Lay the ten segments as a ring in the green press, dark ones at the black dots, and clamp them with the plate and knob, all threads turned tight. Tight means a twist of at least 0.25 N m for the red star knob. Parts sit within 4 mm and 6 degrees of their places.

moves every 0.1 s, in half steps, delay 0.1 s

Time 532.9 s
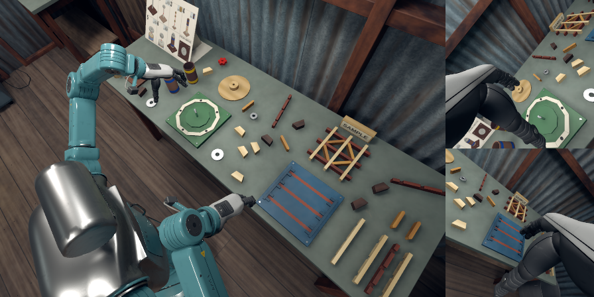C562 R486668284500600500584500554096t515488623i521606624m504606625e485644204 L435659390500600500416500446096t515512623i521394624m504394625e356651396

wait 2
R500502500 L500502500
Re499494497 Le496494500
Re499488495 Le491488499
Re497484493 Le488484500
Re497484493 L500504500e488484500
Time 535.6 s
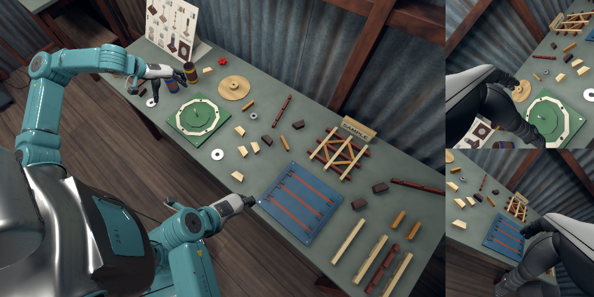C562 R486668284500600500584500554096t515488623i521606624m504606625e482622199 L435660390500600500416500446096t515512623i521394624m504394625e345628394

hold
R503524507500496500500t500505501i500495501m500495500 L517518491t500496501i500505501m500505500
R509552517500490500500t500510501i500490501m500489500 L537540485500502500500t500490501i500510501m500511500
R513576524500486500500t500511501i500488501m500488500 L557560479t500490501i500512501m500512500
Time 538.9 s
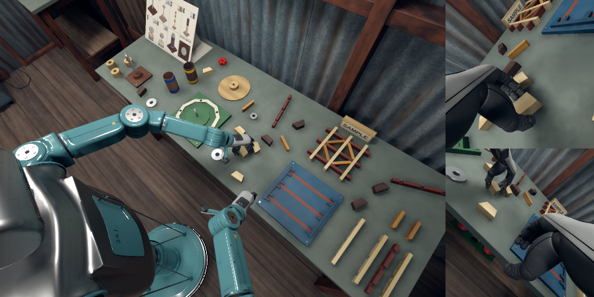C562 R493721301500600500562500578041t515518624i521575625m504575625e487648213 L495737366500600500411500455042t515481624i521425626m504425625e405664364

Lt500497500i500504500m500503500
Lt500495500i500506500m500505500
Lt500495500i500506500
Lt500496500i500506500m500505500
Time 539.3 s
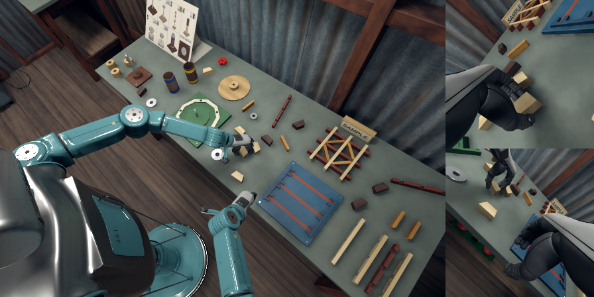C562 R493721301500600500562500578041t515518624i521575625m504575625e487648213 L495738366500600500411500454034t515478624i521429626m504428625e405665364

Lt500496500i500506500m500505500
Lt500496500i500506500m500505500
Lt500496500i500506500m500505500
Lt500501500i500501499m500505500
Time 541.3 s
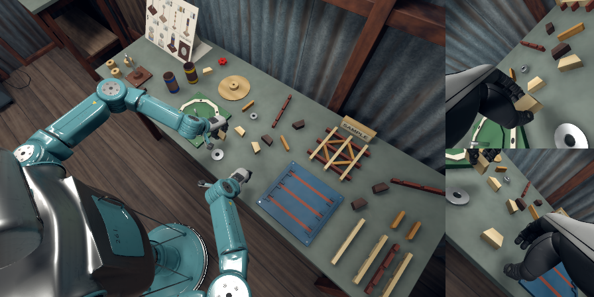C562 R490721324499600500562501578041t515518624i521575625m504575625e486649234 L471718380502600506436506423023t515474624i520436626m504435625e389651383

R489524575 L427502540504464498500
R493516547 L426506542504462498500
L426510542504464498500
R502500501 L427514540505464499500
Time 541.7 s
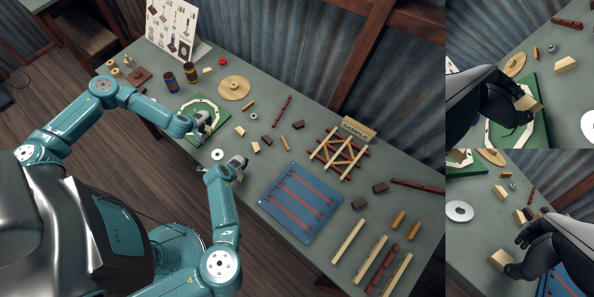C562 R488725337500600500562500578041t515518624i521575625m504575625e481653248 L455719389502599510460510409023t515474624i520436626m504435625e380651388

L430520539504464498500e466508514
L440522534505470496500e473508510
L452518525504478498500e477508507
L473510514501488498500e489506503
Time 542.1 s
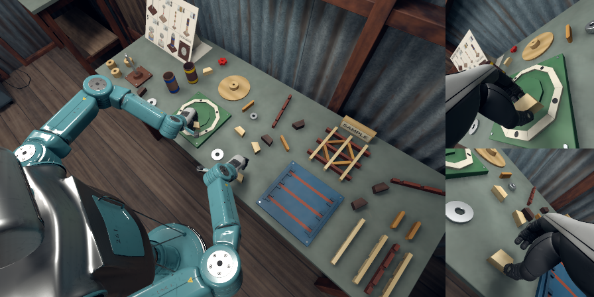C562 R488725337500600500562500578041t515518624i521575625m504575625e481653249 L440723397502599514484514402023t515474624i520436626m504435625e371654391

hold
hold
L501500498501500503500
hold
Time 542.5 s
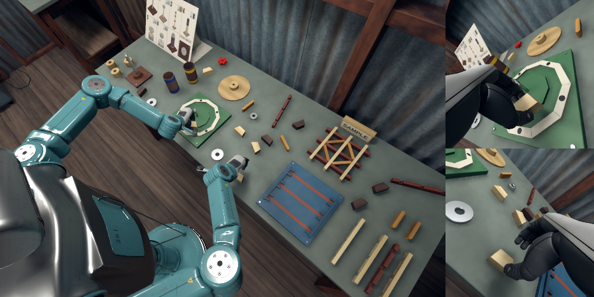C562 R488725337500600500562500578041t515518624i521575625m504575625e481653249 L439724398502599514486514402023t515474624i520436626m504435625e370654392

L500500500500500500500
R500506500 L502504501
R500530500 L503518502499498497500
R502554501 L505534503
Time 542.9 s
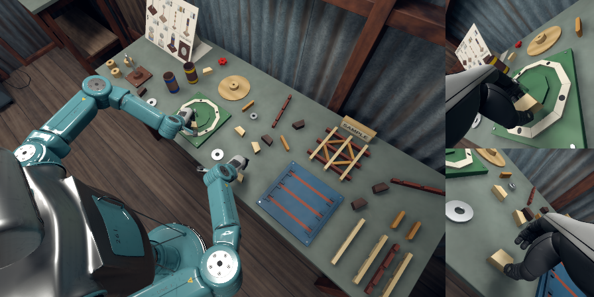C562 R488726337500600500562500578041t515518624i521575625m504575625e481654249 L439724398502599514486514402023t515474624i520436626m504435625e371654391

R502558501 L503534502
R500548500 L500528500t501481494i500514496
R498526499e494510506 L498516499498500499500
R500508500 L499512497493500500500
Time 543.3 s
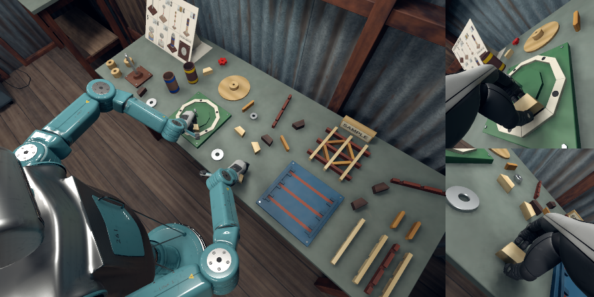C562 R488737337500600500562500578041t515518624i521575625m504575625e479661250 L439731398503599514487514402023t515473624i521436626m504435625e372658390

L501510503483500501500
L500510507476500504500
L501506505484500504500
hold
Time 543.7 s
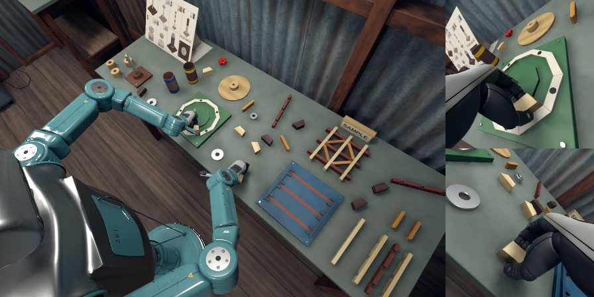C562 R488737337500600500562500578041t515518624i521575625m504575625e478660251 L439733398501600501488502401023t515473624i521436626m504435625e370658391

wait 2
Rt500505500i500495500m500496500 Lt501490498i500507498m500503499
Lt501500500i500500501m500501500
Ri500495500m500496500 Lt500501500i500499500m500499500
Rt500504500i500495500m500496500 Lt500501500i500498500m500498500
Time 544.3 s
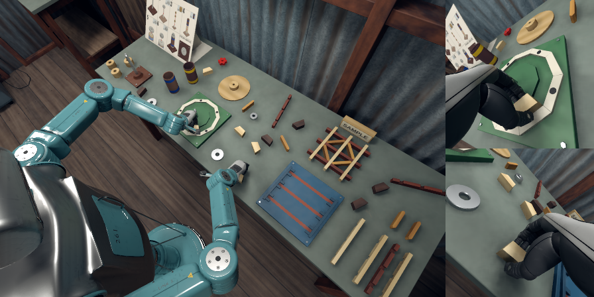C562 R488737337500600500562500578035t515522624i521572625m504572625e478660251 L439733398500600501487501401024t515475625i521436626m504435625e370658391

Ri500496500m500496500 Lt500501500i500497500m500497500
Rt500503500i500495500m500496500 Lt500502500i500497500m500497500
Rt500504500i500495500m500496500 Lt500508500i500488499m500492500
Rt500501500i501500500m500496500 Lt500506500i500487499m500494500
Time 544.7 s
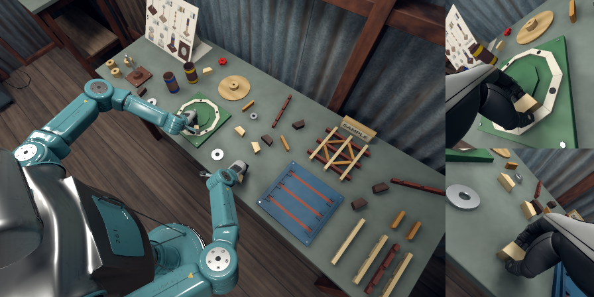C562 R488737337500600500562500578027t515525624i521567625m504567625e479660251 L439733398501600501487501401029t515477625i521434626m504432625e370658391

Rt500499500i500501500m500498500 Lt500504500i500488499
Rt500507499i500495499 Li500498500
Rt501515496i499490497m500497498 Li500503500
Rt502520495i499487497m500495498
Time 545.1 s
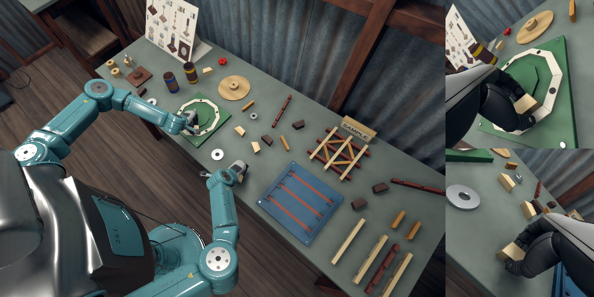C562 R488737337500600500562500578026t515525624i521566625m504566625e479660251 L439733398500600501487501401042t515481624i521421625m504426626e370658391

R500484500 L500484500t500502500
R500456500i499488496m500494498 L499456502i500501500
R494428499500496500500i500487496 L492440505500508500500t500499500i500501500e476466513
R483416494500486500500 L479446508500524500500e454462519
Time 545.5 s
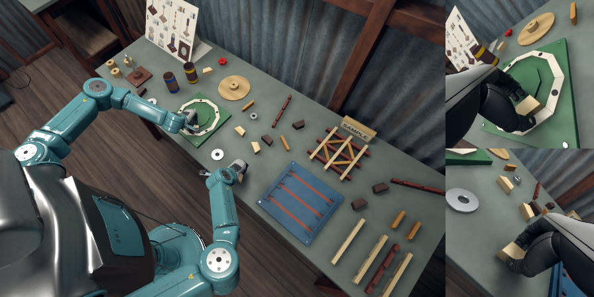C562 R488733337500600500562500578023t515527624i521565626m504565625e479658250 L439729398500600501487501401042t515482624i521425625m504426626e369656391

R470426491502476501500 L470464510500534500500
R459456487503468502500 L468482511500538500500
R453482485503464502500 L469496512500538500500
R452494487503462502500e508486479 L469498512500538500500
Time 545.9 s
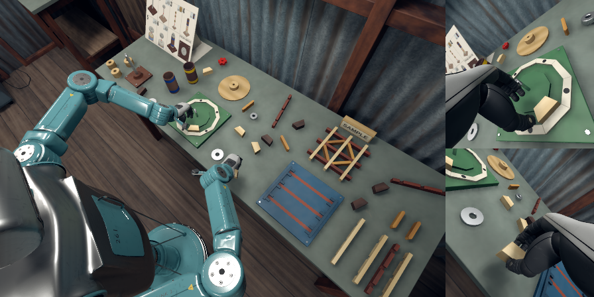C562 R482719335500600502549499587023t515527624i522564626m504565625e483650244 L434721400501600501466501406040t515481624i521426625m504426626e358650395

R452498487503462502500 L469500512500538500500
R452500487503462502500 L468500514500538500500
R452500487503462502500 L468500511500538500500
R453500485503462502500 L468500511500536500500
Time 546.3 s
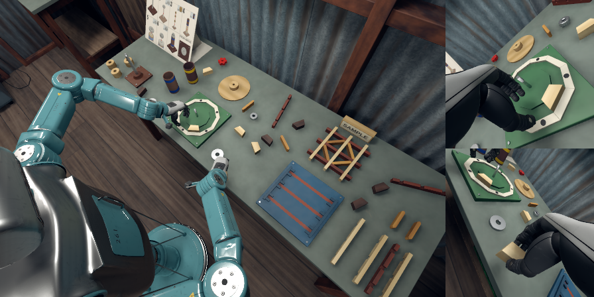C562 R471718332498600504519496598023t515527624i522564626m504565625e485647239 L427721403501600501438501421040t515481624i521426625m504426626e341648396

R451500484504462500500 L469500512499536502500
R450502486504462500500 L469500512499538502500
R452504487504462500500 L469500512500538500500
R452504487504462500500e500484504 L468500514500538500500
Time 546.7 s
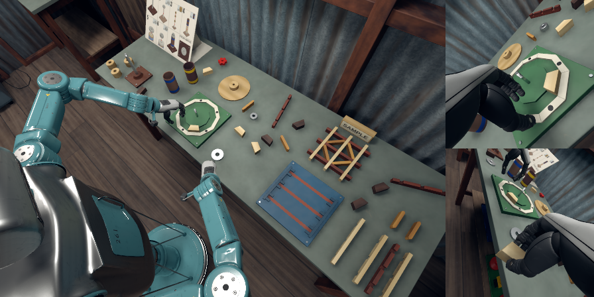C562 R460718329496600507491493599023t515527624i522564626m504565625e485646238 L420720405500600500419500441040t515481624i521426625m504426626e330647394

R452504487504462500500 L468500514500538500500
R452506487504462500500 L468500511500538500500
R452506487504462500500 L468502511500538500500
R451510484505462499500 L469502512500538500500
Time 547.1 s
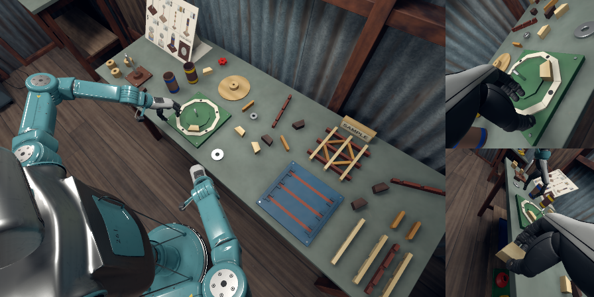C562 R451719327494599509467490594023t515527624i522564626m504565625e485644239 L414720408500600500407500463040t515481624i521426625m504426626e323646392

R456510487505466499500 L468500514500538500500
R464508490505472499500 L468500514502538501500
R475504494503480499500 L469500512501540503500
L468500511499540502500
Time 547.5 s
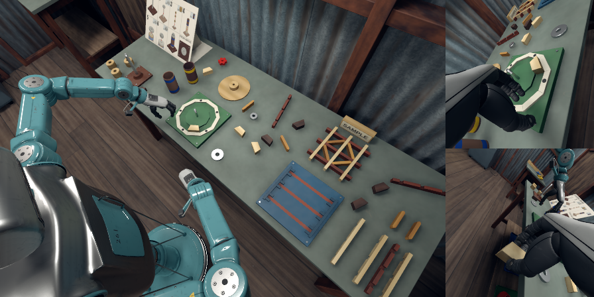C562 R442721324492599511445487583023t515527624i522564626m504565625e485648239 L407721410501600500401501489040t515481624i521426625m504426626e319646391

R498500499 L469500512500538500500
L470500510500538500500
L469500509500540500500
L470500510500540500500
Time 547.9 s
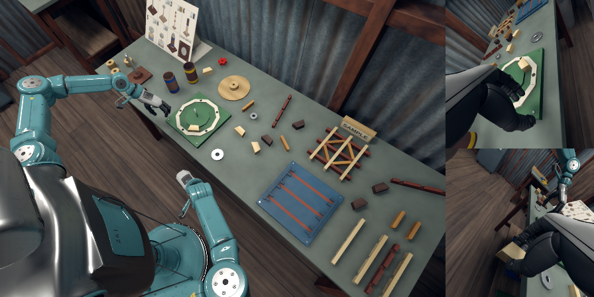C562 R440721324492599511442486580023t515527624i522564626m504565625e485649239 L400721413500600500402500517040t515481624i521426625m504426626e318646390

L469502512500538500500
L469500512500538500500
L468500511500538500500
L469502512500538500500e519496507
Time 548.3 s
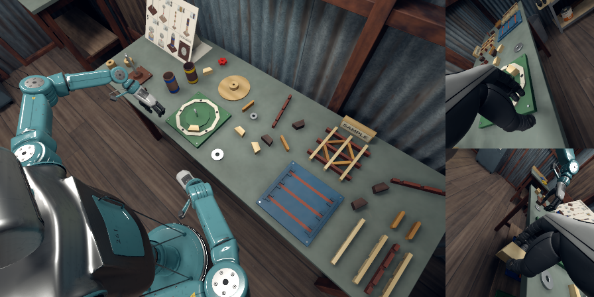C562 R440721324492599511442486580023t515527624i522564626m504565625e485649239 L394721415501600500411501545040t515481624i521426625m504426626e320647391

L469502512502538501500
L469500512502538501500
L468502511499538502500
L469502512499538502500
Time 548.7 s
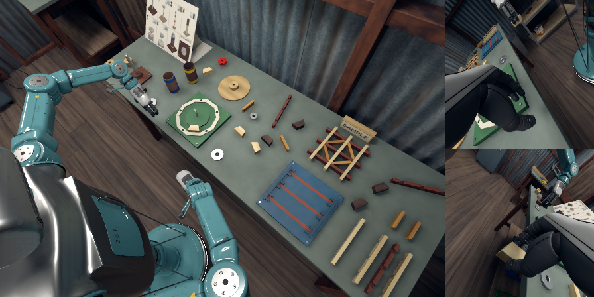C562 R440721324492599511442487580023t515527624i522564626m504565625e485649239 L387721417501600500427500568040t515481624i521426625m504426626e323647392

L472502511500534500500
L476502509502528501500
L485502505501520503500
L493500503
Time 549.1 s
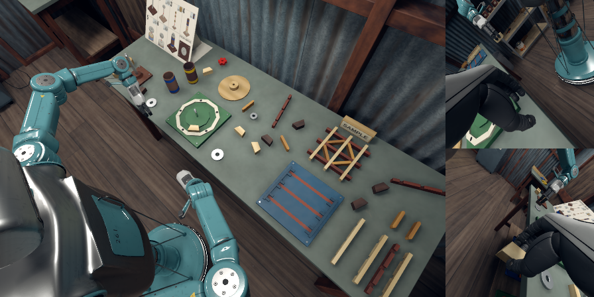C562 R440721324492599511442487580023t515527624i522564626m504565625e485649239 L381721420501600500446500584040t515481624i521426625m504426626e328648393

hold
hold
hold
B503500502
B510500509
